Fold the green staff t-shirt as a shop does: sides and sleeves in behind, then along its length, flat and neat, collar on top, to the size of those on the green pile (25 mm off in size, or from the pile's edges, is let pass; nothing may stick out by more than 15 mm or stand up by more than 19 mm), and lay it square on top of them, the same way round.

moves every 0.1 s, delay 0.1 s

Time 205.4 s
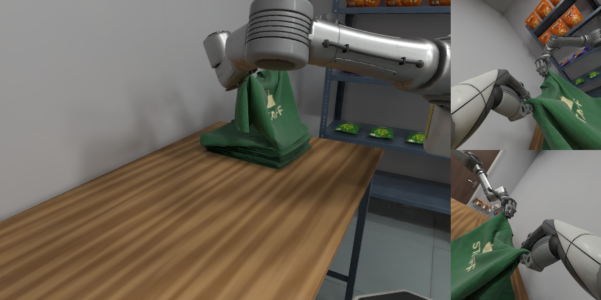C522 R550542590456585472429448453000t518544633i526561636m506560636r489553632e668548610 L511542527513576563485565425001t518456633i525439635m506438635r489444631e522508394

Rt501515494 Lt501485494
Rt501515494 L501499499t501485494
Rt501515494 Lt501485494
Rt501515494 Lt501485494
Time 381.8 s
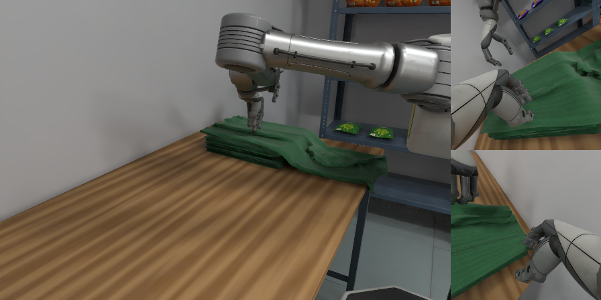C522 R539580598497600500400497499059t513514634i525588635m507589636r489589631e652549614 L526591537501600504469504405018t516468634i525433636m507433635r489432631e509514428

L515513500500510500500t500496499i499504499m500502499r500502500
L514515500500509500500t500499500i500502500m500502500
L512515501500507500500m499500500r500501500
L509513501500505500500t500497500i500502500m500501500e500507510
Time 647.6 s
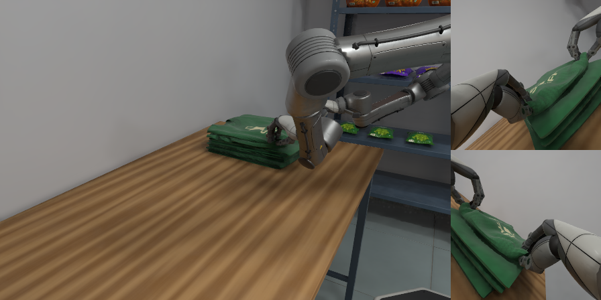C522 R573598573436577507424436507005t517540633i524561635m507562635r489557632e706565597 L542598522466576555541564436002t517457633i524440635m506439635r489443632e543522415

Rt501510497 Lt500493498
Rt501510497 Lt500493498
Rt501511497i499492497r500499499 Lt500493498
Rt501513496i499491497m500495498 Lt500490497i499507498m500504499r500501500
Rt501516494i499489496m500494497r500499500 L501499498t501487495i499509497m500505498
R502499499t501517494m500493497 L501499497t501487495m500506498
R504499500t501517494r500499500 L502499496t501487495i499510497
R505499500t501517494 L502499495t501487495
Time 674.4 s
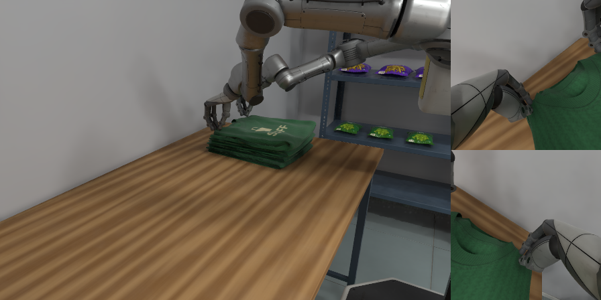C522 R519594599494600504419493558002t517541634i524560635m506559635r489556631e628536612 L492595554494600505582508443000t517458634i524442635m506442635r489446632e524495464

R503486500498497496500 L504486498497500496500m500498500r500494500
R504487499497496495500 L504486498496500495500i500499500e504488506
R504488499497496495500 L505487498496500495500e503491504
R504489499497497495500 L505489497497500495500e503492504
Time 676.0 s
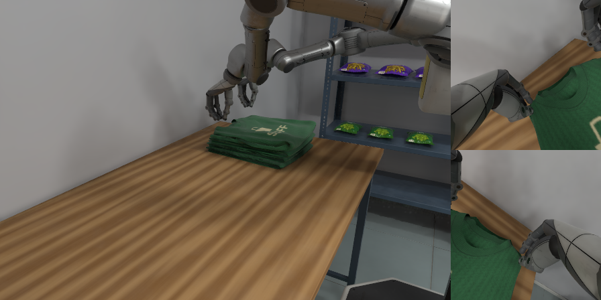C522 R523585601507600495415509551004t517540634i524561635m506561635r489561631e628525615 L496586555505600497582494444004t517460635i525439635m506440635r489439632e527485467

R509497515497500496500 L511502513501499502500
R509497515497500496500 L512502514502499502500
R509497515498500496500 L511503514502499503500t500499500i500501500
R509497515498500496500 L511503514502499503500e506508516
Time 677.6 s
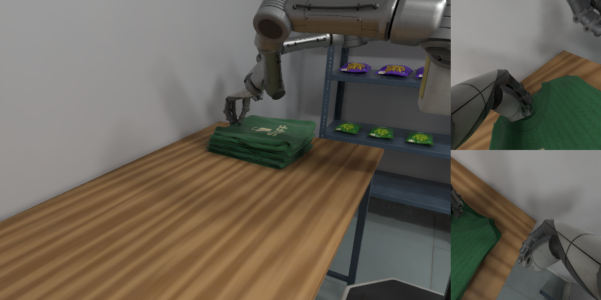C522 R535583622529594482419534548004t517540634i524561635m506561635r489561631e631517618 L510597577492600504586509449003t517459635i525440635m506440635r489440632e534500485

R501499499 L501508499
hold
hold
hold
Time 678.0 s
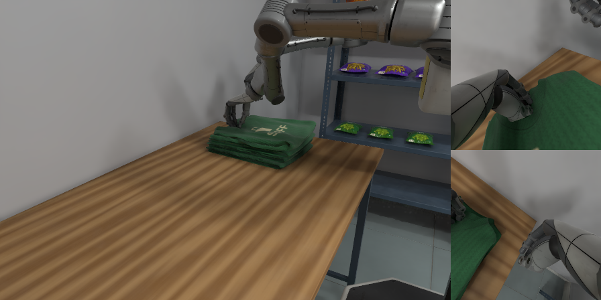C522 R535583622529594482419534548004t517540634i524561635m506561635r489561631e631517618 L510601577492600504586509449002t517459635i525440635m506440635r489440632e534503486

L500500499
L499500499
L498500500
L497500500
L497500501
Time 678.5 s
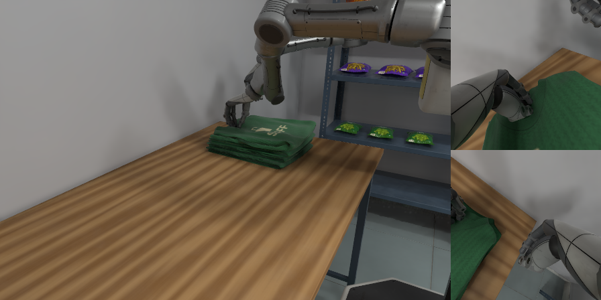C522 R535583622529594482419534548004t517540634i524561635m506561635r489561631e631517618 L510601578492600504585509449003t517460635i525440635m506441635r489440632e534503486

L496500501t500498499
L496501501
L496501500
L496500500
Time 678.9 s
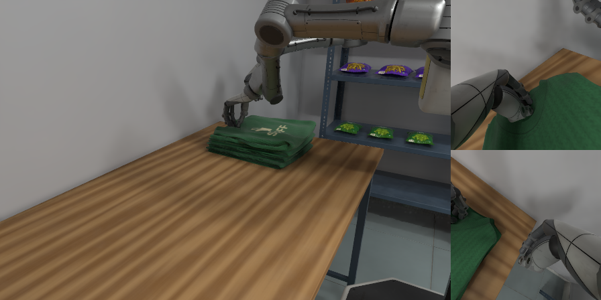C522 R535583622529594482419534548004t517540634i524561635m506561635r489561631e631517618 L509601579493600504585509449003t517460634i525440635m506441635r489440632e535504487

L495500501
L495501501t500498499
L496501501
L497501501t501497499
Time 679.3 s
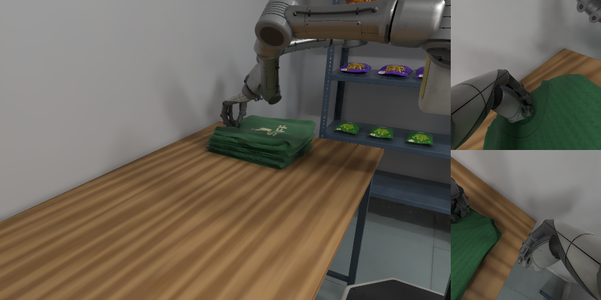C522 R535583622529594482419534548004t517540634i524561635m506561635r489561631e631517618 L507601579493600504585509449003t517460634i525441635m506441635r489440632e535505487

L497501501t500498500r500501500
L497501500t500495499i499502500m500501500r500504500
Lt501490497i499505498m500502499r500505500
Lt501488496i499506498m500503499r500505500
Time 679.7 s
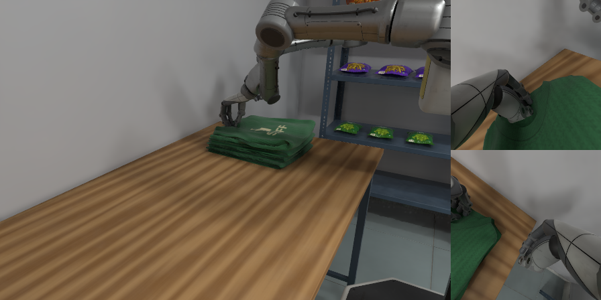C522 R535583622529594482419534548004t517540634i524561635m506561635r489561631e631517618 L506601580493600504585509449003t517460634i525441635m506441635r489441632e535505488

Lt500493498i500503499
Lt500497499i500501500m500501500
Lt500498500
Lt499500500i500501500
L500499499t499501500i500499500m500499500
L500497499r500501500
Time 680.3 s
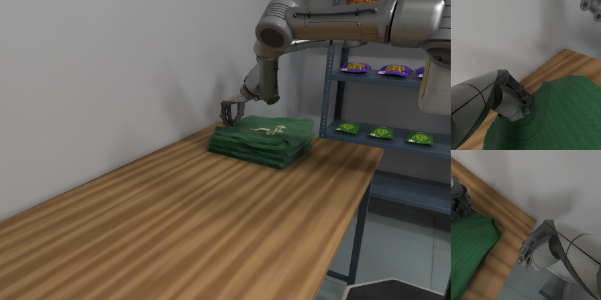C522 R535583622529594482419534548004t517540634i524561635m506561635r489561631e631517618 L506601580492600504585509449000t518455633i524443635m506443634r489446632e535506488

Ri500501500 L501493498500500499500t499501500
Rt500505499i500499500m500499500 L501488498499500498500t499501501m500499501r500499500
R501498497t500499500i500501500m500501500r500501500 L501484498499500498500t499503501i500497501m500497501r499494500e502489503
R500498496i500501501 L500484498498500497500t499504501i500496501m500496501r500492500e503487503
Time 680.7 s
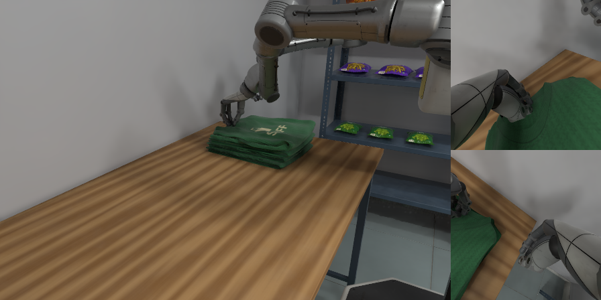C522 R535584622529594482419534548004t517541634i524561635m506561635r489561631e631517618 L506599580494600504586507449000t517457633i524442635m507442635r489447632e535504487

R498499496t499495501i500502501m500503501r500503500 L499484497497500496500m500497500r500493500e504486504
R495500493500499500500i500502500m500503500 L495485495497501494500t499504500i500496500m500496500r500494500
R491500490500498500500 L491487492496502493500t500501500i500499500m500499500r500498500
R486500487500497499500t500497500i500503500m500503500r500503500 L487488487495503493500t499504500i500496500m500496500r500496500
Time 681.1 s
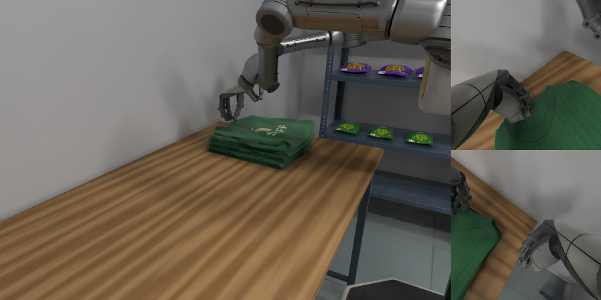C522 R534584621529594482419534548009t516538634i524563636m506563635r489564631e630517617 L505593579500600500586501448007t517461634i524438636m507438635r489438632e535497487

R483501485500497499500t500498500i500502500m500501500r500501500 L485489485494505492500t500501500i500499500m500499500r500498500
R483501484500497500500t499496500i500504500m500503500r500504500 L483491483495505492500t499504500i500495500m500496500r500495500
R483501484500497500500t500499500i500501500m500501500r500501500 L485493483495505492500t500501500i500499500m500499500r500499500
R485501484500497500500t499496500i500504500m500504500r500504500 L488496484495504493500t499504500i500496500m500496500r500496500
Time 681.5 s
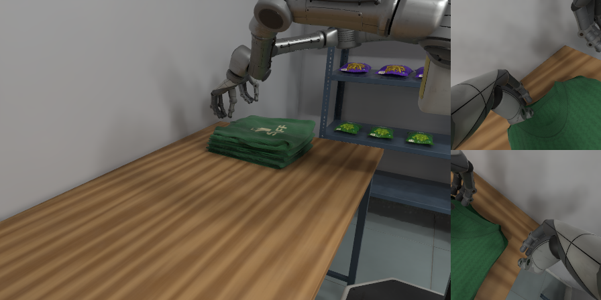C522 R527584616531594483418535544014t516535634i524566635m506566635r489566631e623518613 L499589574511599493582487444013t516464634i524435636m507435635r489434632e534494484

R486502484500498499500t500499500i500501500m500502500r500501500 L489497485495504494500t500501500i500499500m500499500r500499500
R487502485500498499500t499496500i500504500m500504500r500504500 L491499486495504494500t499504500i500496500m500496500r500496500
R487502485t500499500i500501500m500501500r500501500 L491499486495504495500t500501500i500499500m500499500r500499500
R488502485t499496500i500503500m500503500r500503500 L491499487495504495500t499504500i500496500m500496500r500496500
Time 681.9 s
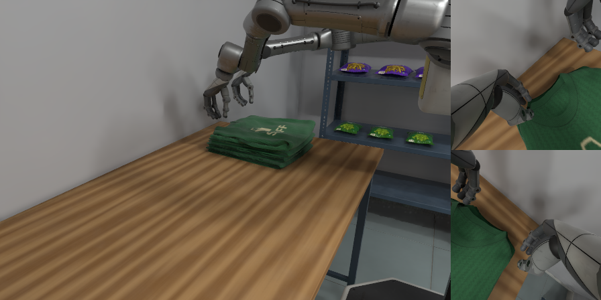C522 R521586610533593484417537541020t516532634i524569635m506569635r489570631e615520607 L495588568520597485576475440019t516467634i524432636m507432635r489431632e532496482

R489503485500499500500t500499500i500501500m500501500r500501500 L492499487496504496500t500501500i500499500m500499500r500499500
R490503486t500497500i500503500m500503500r500503500 L494500488496503496500t499504500i500497500m500497500r500497500
R492503488500499500500t500499500i500501500m500501500r500501500 L495499490497503497500t500501500i500499500m500499500r500499500
R494502491t500498500i500502500m500502500r500502500 L497499492498502497500t500502500i500498500m500498500r500498500
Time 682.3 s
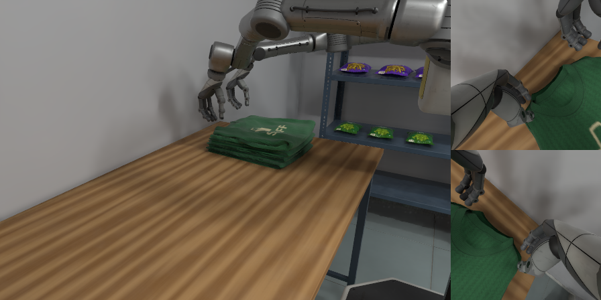C522 R516587604534593484416537540026t515530634i524572635m506572635r489572631e610521603 L491588563525594478571466438025t515470634i525429636m507429635r489428632e531500481

R497501493 L498499494498502498500t500501500
R499500495 L500499496
Lt500501500
hold
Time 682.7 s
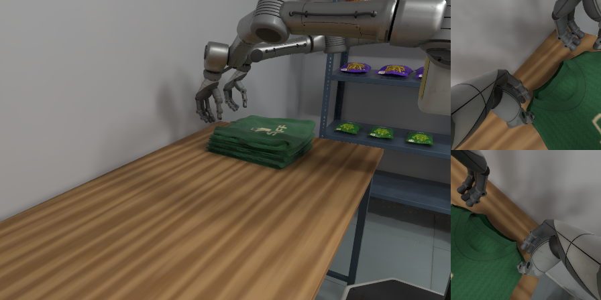C522 R514588601534593484416537539029t515528634i524573635m507574635r489574631e608522600 L490589560528593475568462437028t515472634i525427636m507427635r489426632e531502481

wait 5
R502498499
hold
hold
hold
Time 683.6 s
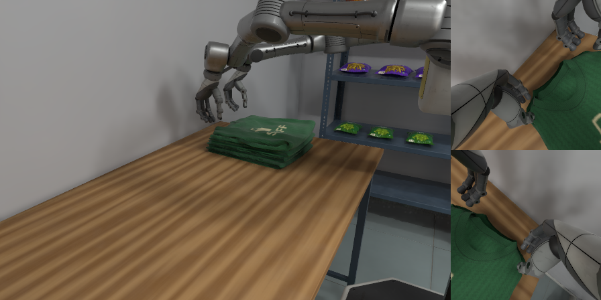C522 R514588602534593484416537539029t515528634i524574635m507574635r489574631e608521600 L490588560528593475568462437029t515472634i525427636m507427635r489426632e531501481

R503499498501499501500i500499500m500499500r500499500 L503498498502500502500t500499500r500501500e500498501
R506499496502499503500t500502500m500498500r500498500e506499506 L506498498503499504500t500498500i500502500m500502500r500502500e498491497
R509499496503499506500t500504500m500499500 L510498498504499505500t500495499i500503499
R512498495503498508500t501509498i500497499m500499499r500497500 L514498498506499506500t500498500i500502500r500502500
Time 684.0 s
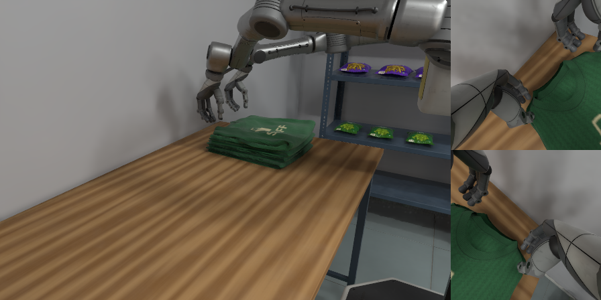C522 R515588601531594486414534539028t515529634i524573635m506572635r489573631e610521602 L491588561524594477570467437027t515471634i525428636m507428635r489427632e531498480

R514500493504498509500t500502500i500498500m500497500 L517500497507500507500r500502500
R515500493504498510500t500501500i500499500m500499500r500497500 L517501496507500508500t500495499i500503499m500502499r500503500
R515501493504498509500t500505499i500497500m500498500 L518502495507499507500t500499500i500501500m500502500e498489493
R515502493503498509500t500501500i500499500r500498500 L518502496507499506500m499500500r500502500e498493493
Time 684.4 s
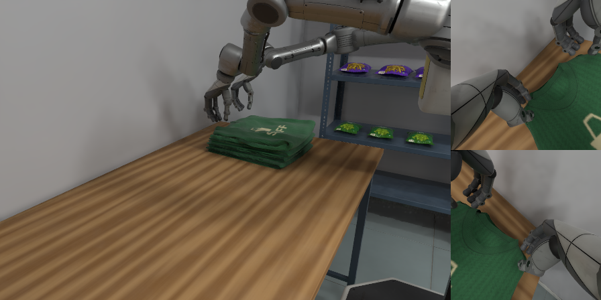C522 R520588599518598493410520538021t516533634i524571635m506570635r489570631e620523610 L496589560514598486573480434020t516467634i525431635m507430635r489430632e529490475

R514503492502499508500i500501500m500500501 L517503495506500505500t500497499i500502500m500501500
R514503492502499507500t500503500i500499500m500499500r500499500 L517504494506500505500t500500501i500501500m500501500r500502500
R515503492503498507500t500499500i500500501m500499500r500499500 L517505493505500505500t500501500i500499500m501500500r500501500
R515505492503498506500 L517506493505500505500t500496499i500502500m500501500
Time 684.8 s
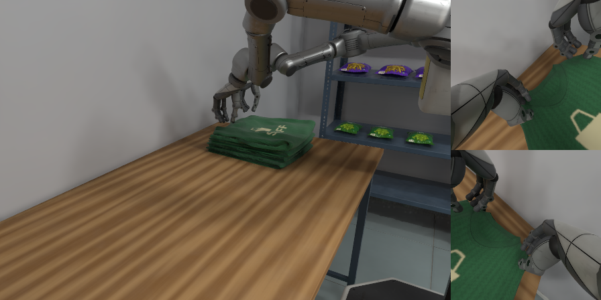C522 R525590596507600497407507537017t516536634i524569635m506569635r489568631e629526615 L503590559505600495574493434019t516466634i525432635m506431635r489432632e527488470

R514507493502499505500t500505499i500497499m500497499 L515507494504500504500t500499500i500501500
R510508494501500504500t500499500i500497499m500499500e509508502 L512508495503500503500t500498500
R506510496500500502500t500501500i500497499 L507510496502500501500t500492498i500504499m500502499
R503512497t500506498i500495499m500498500 L504512497t501484495i499508497m500505498
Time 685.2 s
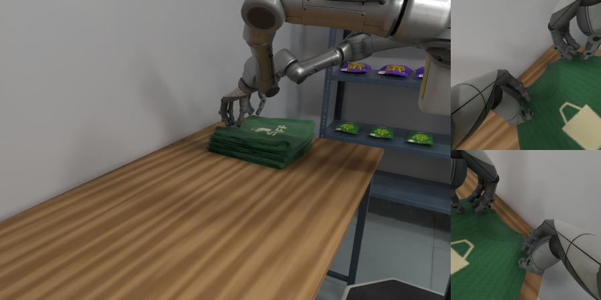C522 R529593594500600500407500536014t516537633i524567635m506567635r489567631e636530618 L508593557499600500574500433016t516465634i525432635m506432635r489432632e524493465

R502513498t501514496i499492498m500496499 L502512498t499502500i500499500m500499500e500511503
R502511498t500510497i499494499m500497499r500495500 L501511499t498509502i501497501m500500501e501509505
R501508499t499503499r500494500 L501509499i501496502
R501506499t498497501i500501500 L501506499t499503501i500498501m500499501r500501500
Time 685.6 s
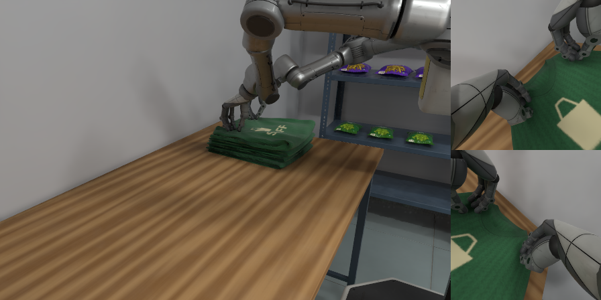C522 R530598594500600500407500536000t518547631i524560633m506564634r489565631e637533617 L509599557500600500575500433013t516463633i525434635m506433635r489432632e524498465

R501504499t498495502i501502501m500500501r500497500 L501503499t500495499i500501500m500500499r500504500
Rt498494502i501503501m500501501 Lt501489497i499504498m500502499
Lt501491498i500504499r500503500
Rr500499500 Lt500495499i500502500m500501500
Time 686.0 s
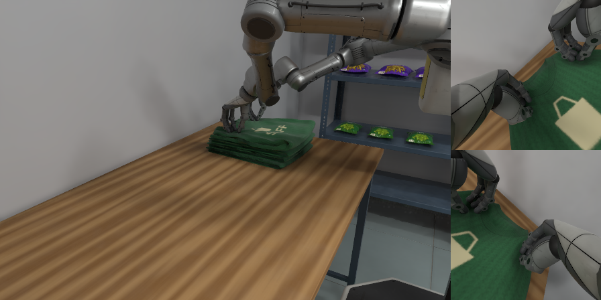C522 R530599593500600500407500536003t518543632i524561634m506565635r489561631e637535617 L509600557500600500575500433006t517458632i524437634m506434634r489436632e524499465

Rt499495501 Lt499499500r500501500
Rt499495502 Lt499502500r500502500
Rt499495502i500503502 Lt499504502i500499501m500500501
R501498499 L500498498t499505502i500498501
R501495499 L501495498
R502492499r500499500 L501491498r500502500
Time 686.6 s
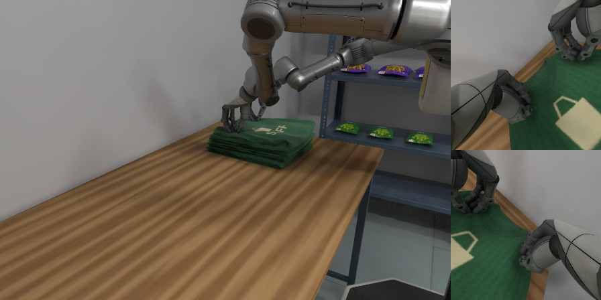C522 R530599593500600500407500536006t517541633i524561635m506565635r489560631e637535617 L509599557500600500575500433006t517458633i524437635m506435635r489438632e524499465

R503488498i501501500m500500501 L502488497500499500500
R505488497500501500500 L503487496500498500500
R506490496500502500500m500499500 L505490494500498500500t500501500
R509493495500502500500 L507493491500498500500t499504501i500499500r500495500
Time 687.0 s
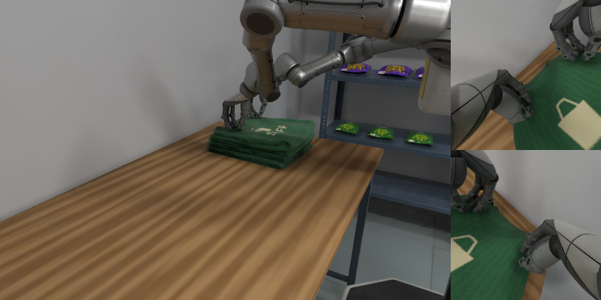C522 R531595593500600500407500536010t516538634i525563635m506565636r489559631e637533618 L510595556500600500575500434009t517460634i524436635m506435635r489440632e524496464

R512495493500502500500t500499500i500502500r500505500 L508496489500497500500t499505500i500497500m500499500r500493500
R515497492500503500500t499496500i500504500m500502500r500507500 L511497487500496500500t499504500r500493500e499497496
R517498491500503500500r500507500 L512498485500496500500m500499500e499495495
R516498491500502500500t500498500m500502500 L512498486
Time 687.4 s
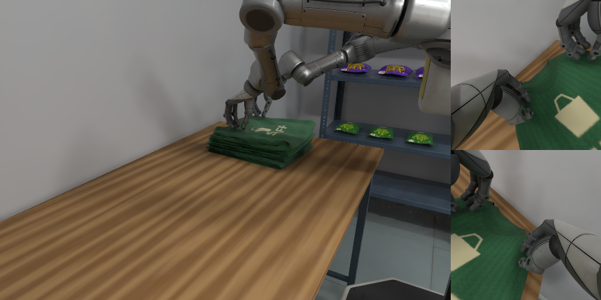C522 R535593591499600500408500540012t516536634i525565635m506565635r489563631e640533619 L513594552500600501578500438015t516465634i524433635m506434635r489434632e523494461

R515499492r500502500 L511499487499498500500
R512504493500501499500 L509504489
R510509494e502504500 L507509491
R506512496e501505499 L504512493
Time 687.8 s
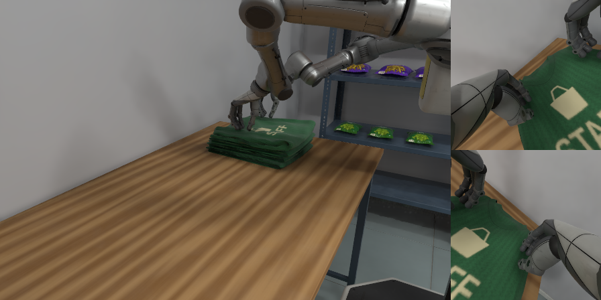C522 R541594588499600500409499542016t516534634i525567635m506567635r489567631e644534620 L517594547500600500580500440016t516465634i524433635m506433635r489432632e522493459

R503511498e500506498 L502512496
R501509499e498506497 L501510499
R501507499 L501507499
R501504499 L501503499
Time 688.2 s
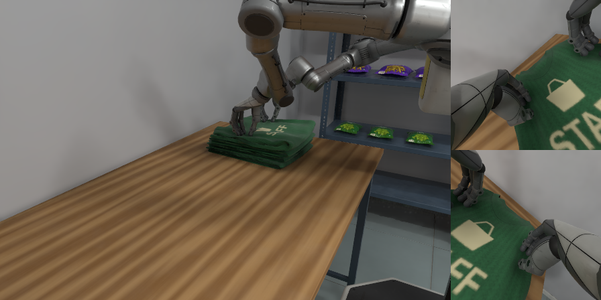C522 R543598587500600500409500542016t516535634i525567635m506567635r489567631e644536620 L518599546500600500580500440016t516465634i524433635m506434635r489432632e522497459

hold
Lt500501501
Rt500499501 Lm500499501
Li501501501
R501499499i500500501m500501501 L501499499
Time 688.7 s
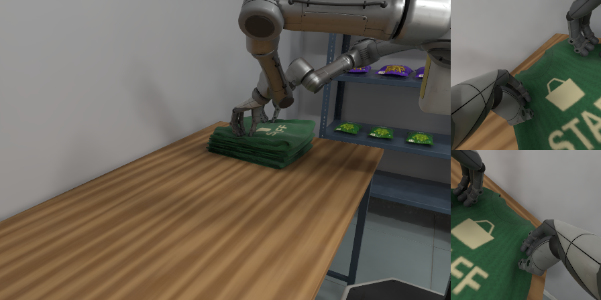C522 R543599587500600500409500542016t516534634i525567635m506566635r489567631e644536619 L518599546500600500580500440016t516465634i524433635m506433635r489432632e522498459

R501496499 L501496499i501501500
R502492498 L502492498
R503488498m500501500 L503488498
R504487497 L504488497i499500500
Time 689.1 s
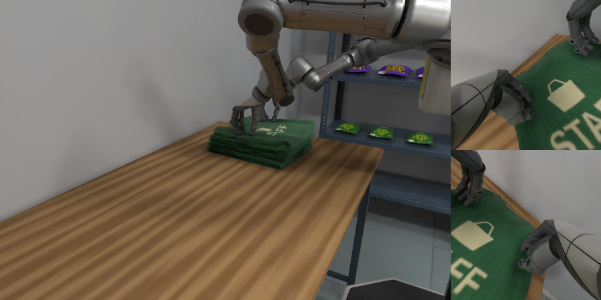C522 R543597587500600500409500542017t516534635i525567636m506567636r489567631e644536620 L518597546500600500580500440016t516466635i526434636m506433636r489432632e522497458

R506489496 L505490496
R509493494m500499500 L508493494
R511495493 L511495492i500499500e500496498
R514497491t500500499i500500499 L514497491e500496498
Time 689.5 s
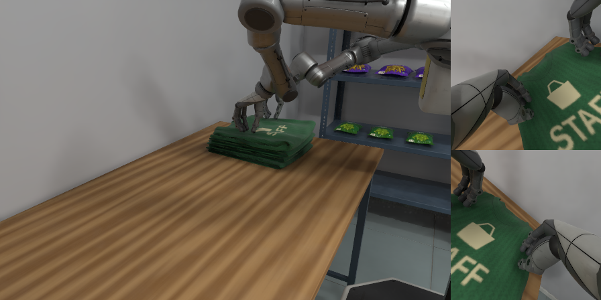C522 R546594585500600500409500542017t516534635i525567636m506567636r489567631e646534621 L521594544500600500580500440016t516466635i525434636m506433636r489432632e522494457

R517498491 L515498490e499499496
R517499491 L515498490e499500497
R515499491 L514499490e499500497
R512503492 L511504492500500500500e499504499
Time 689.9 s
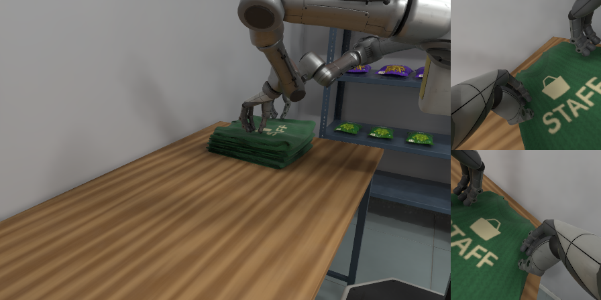C522 R552593582500600500409500542017t516534634i525567635m506567636r489567631e649534622 L527593540500600500580500440017t516466635i525433636m506433636r489432632e522493455

R510509494 L509510493e499510501
R506512496 L506512496e499511502
R502512498 L503512498e499511502
R501509499 L501509499e500510503
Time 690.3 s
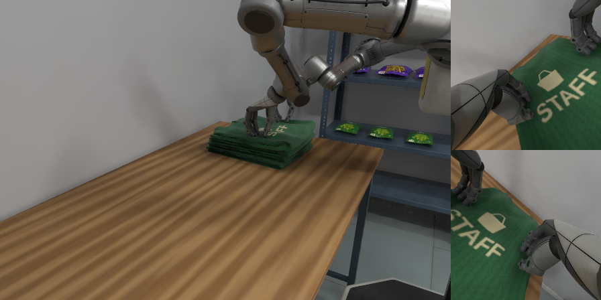C522 R556597580500600500409500542017t516534634i525567635m506567636r489567631e651536622 L530597538500600500580500440017t516466635i525433636m506433636r489432632e521496455

R501506499 L501506499e500506503
R501504499 L501504499e500505502
hold
Lm500500499
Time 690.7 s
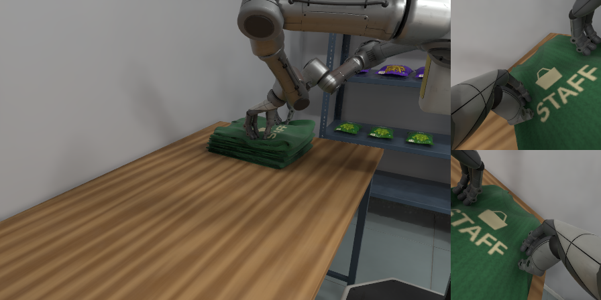C522 R556599580500600500409500542016t516534634i525567635m506567636r489567631e651538621 L530599538500600500580500440017t516466635i525433635m506433636r489432632e521498456

Rt500500501i500500501
Lt500499500i500501500m500501500r500501500
R501498499t500502500i500499500m500498500r500497500 L501499499t500499499
R501496499t501506498i499496499m500496499r500495500 L501497499
R500492499t500505499i500497499m500497499r500496500 L501494499t500499500
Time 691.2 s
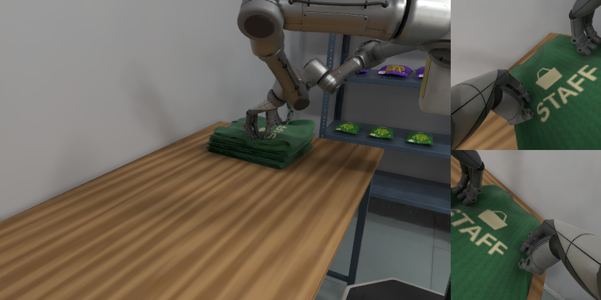C522 R556599580500600500409500542015t516535634i525566636m506566636r489566631e651538621 L530599538500600500580500440015t516465634i525434635m506434635r489433632e521498455

R500489499t500500501i500499500m500501500r500501500 L501491499i500501500m500501500r500501500
R501487498t500498501m500501500r500502500 L501488499t500498500i500502500r500503500
R502485498m500500501r500501500 L501486498t501491497i499506498m500504499r500506500
R502485498t500501500i500499500m500499500e498489503 L502485498t501484495i499510497m500506498r500507500
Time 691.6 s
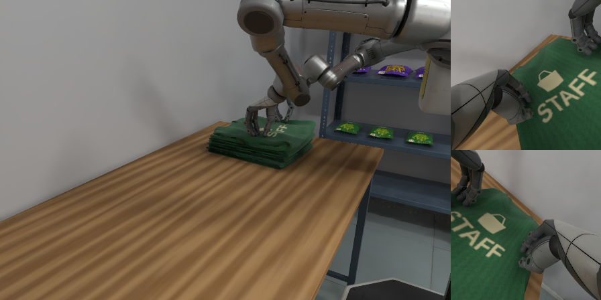C522 R556595580500600500409500542012t516537634i525564635m506565635r489565632e651536622 L530596538500600500580500440012t516464634i525435635m506435635r489435632e521496455

R501485497501500501500r500499500 L503485498t501486495
R502486495501501502500t500502500m500499500r500497500 L505486497501500501500t499506503i501497502m500500501r500498500
R503487492501501503500t501507498i500497499m500498499r500497500 L507487496502499502500t498509503i501496502m500497502r500498500e501493499
R503488490501501503500t500502500i500498500m500498500 L508488496502499503500t499502501i500501500m500500501e501494501
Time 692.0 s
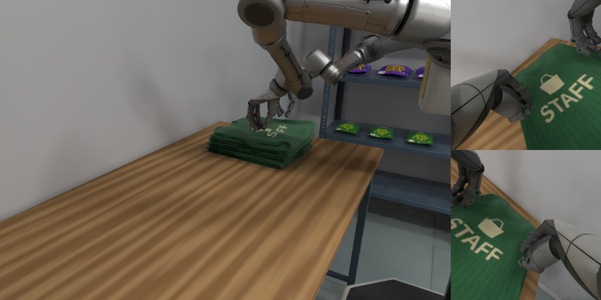C522 R556589579498600501410498543009t517539634i525563635m506564635r489563632e651533623 L531590537499600501580502440002t517457633i525439635m506439635r489439632e521492453

R503490490502501503500t500503499i500499500m500499500r500498500 L508489496502499503500t500501501i500501500r500501500e501496501
R503493492t499497501i500501501m500500501r500499500 L507492496502499503500t500498500m500501500e500498500
R502496494501500502500t500499500i500501500 L506495497t500502501i500499501
R501497496t500506498i499496499m500498499 L503497498t500499500i500501500m500501500
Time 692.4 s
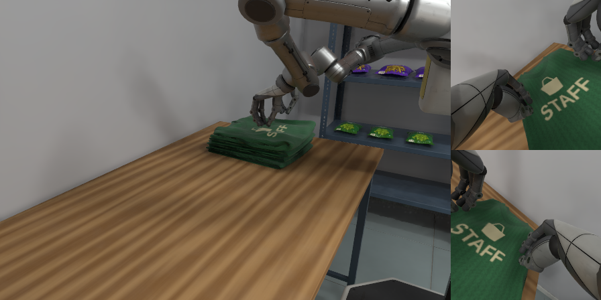C522 R557586576494600503410494543006t517541634i525562636m506562636r489561631e650533622 L534586536495600504581507442003t517459634i525439635m506439635r489439632e522489453

Rt500499500i500499500m500499500 L502498499t501492498i499504498m500502499
Rt500505499i500496499m500498499 L501499499t500499500i500501500m500501500
R501499499t501510497i499494498m500497499 Lt500502501i500499501
Rt501515495i499492497m500495498
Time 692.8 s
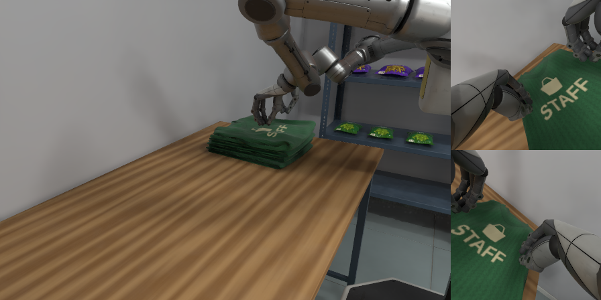C522 R557585575493600503410493543000t518544633i525559635m506560635r489561631e650534622 L534586536495600504581507442000t517456634i524441635m506440635r489439632e522489453

Rt499495502i500502501m500501501
Rm500502501 B498500500
B487500500
B472500500
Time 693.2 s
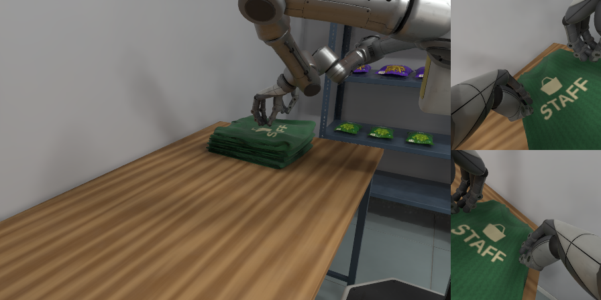C522 R558586575494600503410493543001t517542634i524560635m506560635r489561631e651534622 L535586536495600504581506442003t517459635i524440636m506440635r489439632e522489453

B457500500
L506495496501500501500 B447500500
B443500500
B447500500
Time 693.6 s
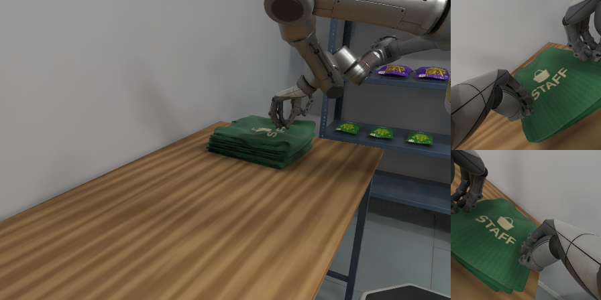C522 R574585565493600503410493543003t517541635i524560635m506560635r489561631e664533614 L552585526494600504581507442003t517459635i524440636m506440635r489439632e536489445

B456500500
B470500500
B486500500
hold
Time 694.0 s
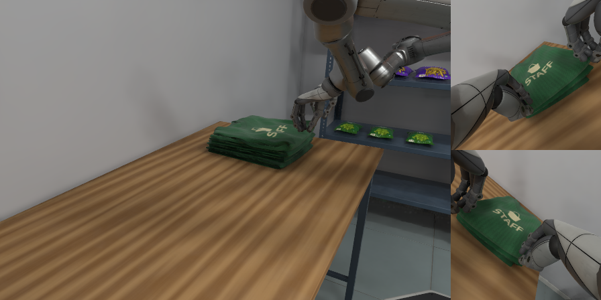C522 R588585556493600503410492543003t517541635i524560635m506560635r489561631e680534604 L565585518494600504581507442003t517459635i524440636m506440635r489439632e551489435

hold
hold
hold
hold
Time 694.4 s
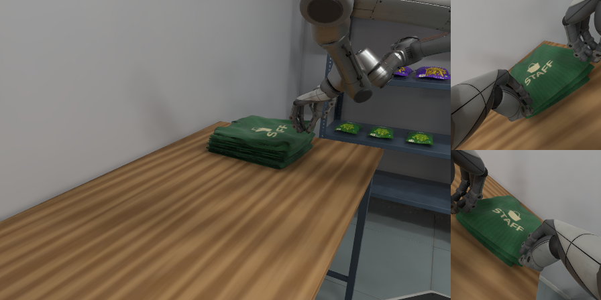C522 R587586557494600503410493543003t517541635i524560635m506560635r489561631e680534604 L564586518495600504581507442003t517459635i524440636m506440635r489439632e552489435

hold
hold
hold
hold
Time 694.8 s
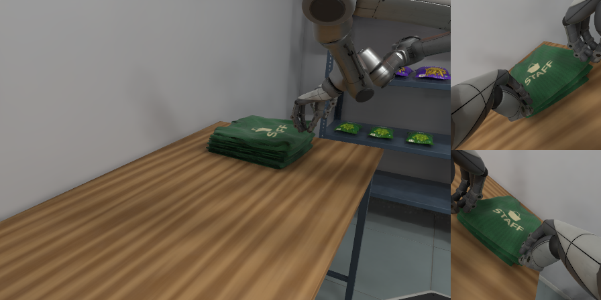C522 R588585557493600503410493543003t517541635i524560635m506560635r489561631e681534604 L565586518494600504581507442003t517459635i524440636m506440635r489439632e552489435

hold
R502500498501500502500 L502500498501500502500
R502502498502500503500 L502502498502500503500
R503505498503500505500 L502505498504500505500
